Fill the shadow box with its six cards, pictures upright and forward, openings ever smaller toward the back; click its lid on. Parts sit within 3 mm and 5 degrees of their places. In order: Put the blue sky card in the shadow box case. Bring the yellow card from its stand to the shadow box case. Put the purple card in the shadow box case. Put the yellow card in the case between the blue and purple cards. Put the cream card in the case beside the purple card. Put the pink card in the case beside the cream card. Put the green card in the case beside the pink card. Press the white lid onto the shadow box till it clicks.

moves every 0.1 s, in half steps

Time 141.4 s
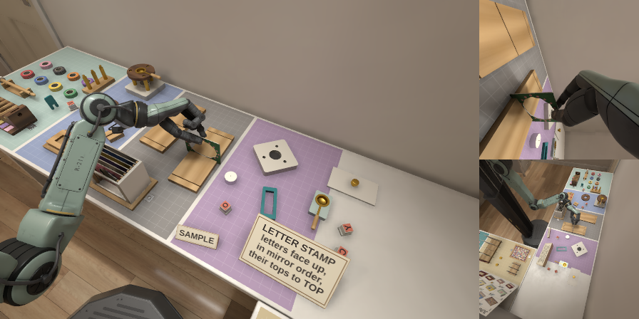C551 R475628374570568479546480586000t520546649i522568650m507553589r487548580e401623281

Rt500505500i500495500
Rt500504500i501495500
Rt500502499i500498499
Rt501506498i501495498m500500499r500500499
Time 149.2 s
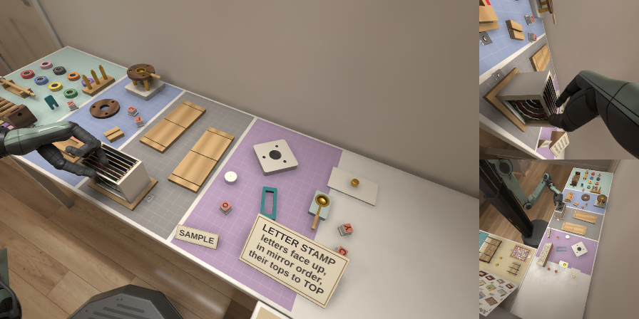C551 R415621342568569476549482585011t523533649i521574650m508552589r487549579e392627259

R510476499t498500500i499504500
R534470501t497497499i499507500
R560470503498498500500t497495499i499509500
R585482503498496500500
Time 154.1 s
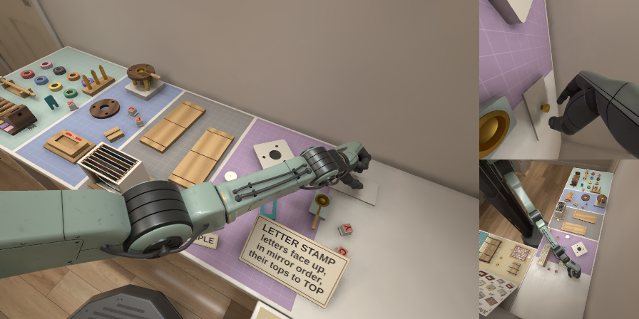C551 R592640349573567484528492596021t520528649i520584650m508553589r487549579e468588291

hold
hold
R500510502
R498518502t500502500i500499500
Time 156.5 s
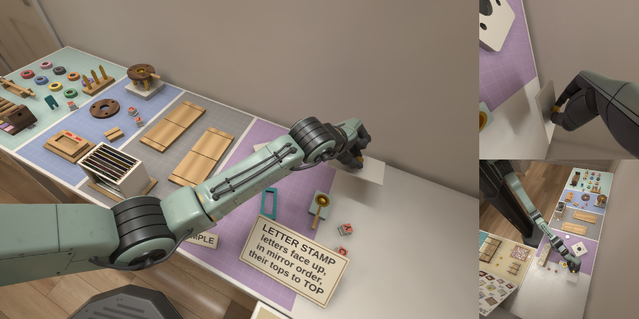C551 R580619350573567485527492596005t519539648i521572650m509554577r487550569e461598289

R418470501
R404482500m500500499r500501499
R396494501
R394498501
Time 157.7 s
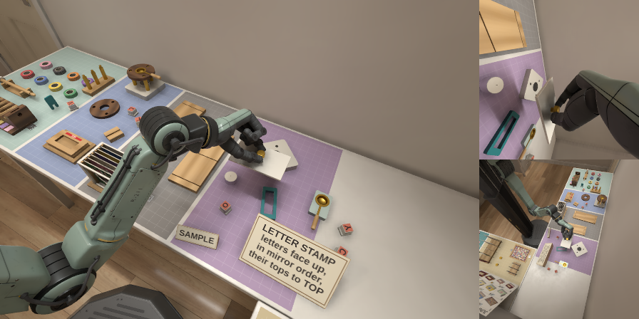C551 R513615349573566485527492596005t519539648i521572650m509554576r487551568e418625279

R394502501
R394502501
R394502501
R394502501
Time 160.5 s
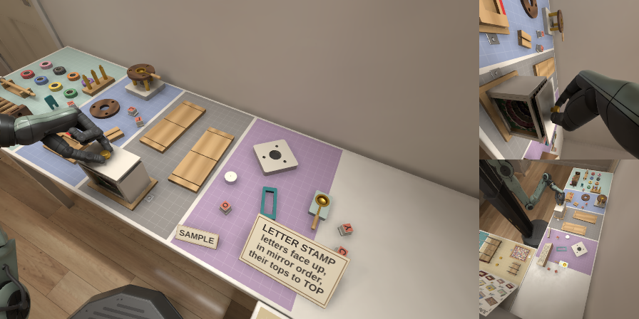C551 R418617348572567484528493596005t519539648i521572650m509554576r487551568e391631263

R498512500504500498500
R498512498
R498510500
R500510500
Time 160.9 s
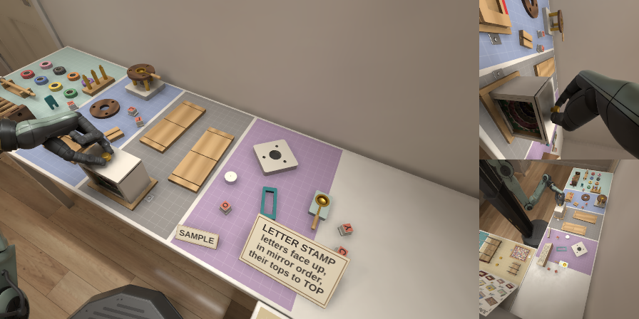C551 R418620348573567485528491595005t519539648i521572650m509554576r487551568e392631261

R500508500
R500512500
R502516500
R502520500
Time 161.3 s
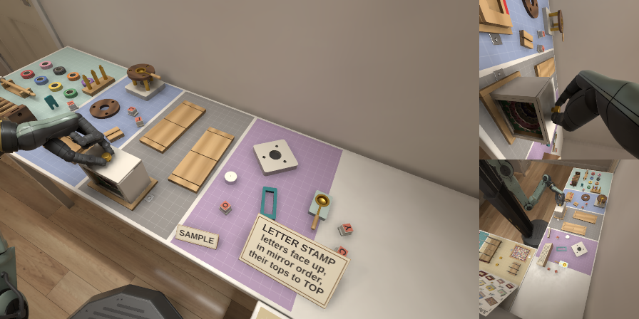C551 R418620348573566485528490595005t518539648i521573650m509554576r487551568e392631260

R502520500t506523492
R502518500498500500500t505523492
hold
hold
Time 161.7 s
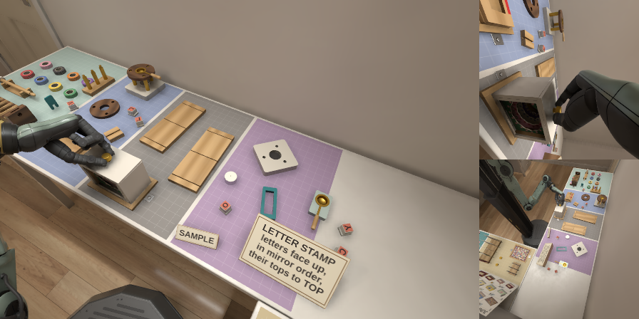C551 R417621348574566485529489595005t514540647i521573650m509554576r487551568e392631259

hold
R506510499t504512497i502487496
R504508500t501500500i500499500
R504506500t500499500i500501500
R504502500
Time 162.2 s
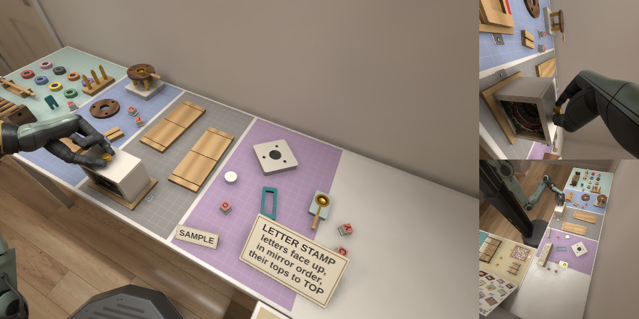C551 R417621348574566485528490595007t514538648i521575650m509554576r487551568e392631259

Rt501500500i500501500
R504498500t500499500i500501500
R502486500t500495500i499505500m500500501r500500501
R498470502t503490500i499509499m500500502r500498506
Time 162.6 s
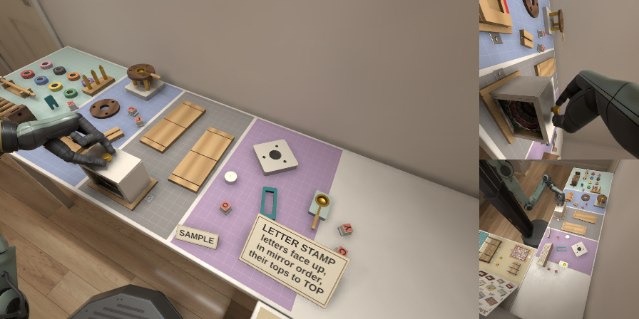C551 R418619348573566485528490595012t514535648i520578650m509554576r487551568e392631260

R480450504t504489501i499510500m500499508r500499506
R462438507t503491501i499509500r500499507
R453444510t502495501m499500507r500499506
R453458512i500502500m499500506r500499505
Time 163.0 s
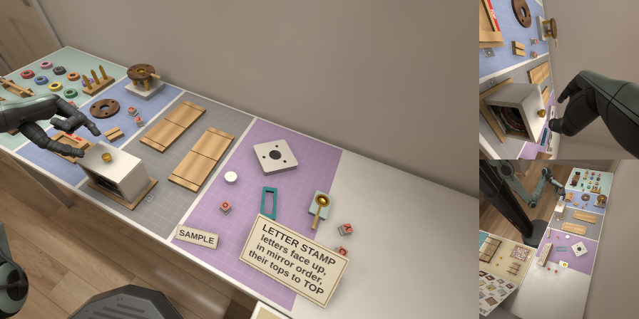C551 R409607350573566485528490595028t518524649i519589650m508553585r487549577e387630271

R467472509t501499500m500500503r500499503
R480484504m500500503
R492494501m500500502
R496498500
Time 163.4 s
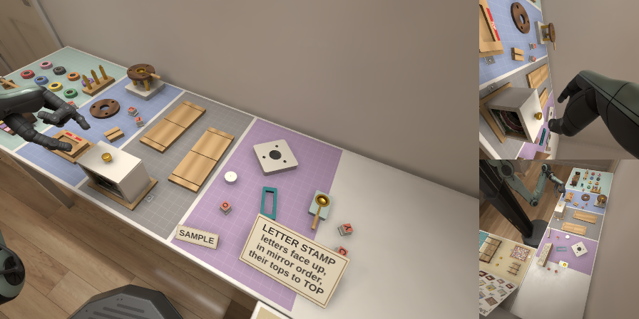C551 R406604351573566485528491595028t519524649i520589650m508552589r487548579e383628276

hold
hold
hold
hold
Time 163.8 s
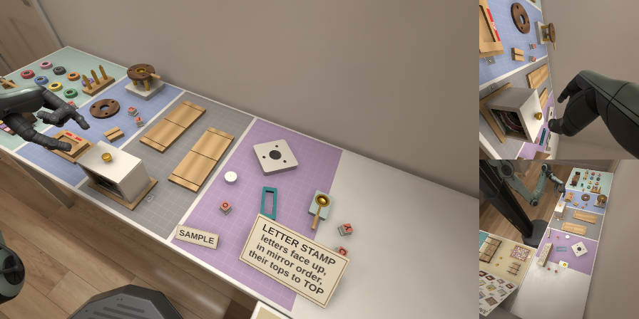C551 R405604351573566485528491595028t519524649i520589650m508552589r487548579e383628277

hold
hold
hold
hold
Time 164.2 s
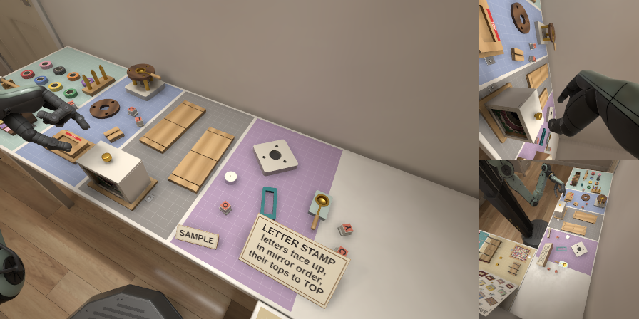C551 R405604351573566485528491595028t519524649i520589650m508552589r487548579e383628277

done
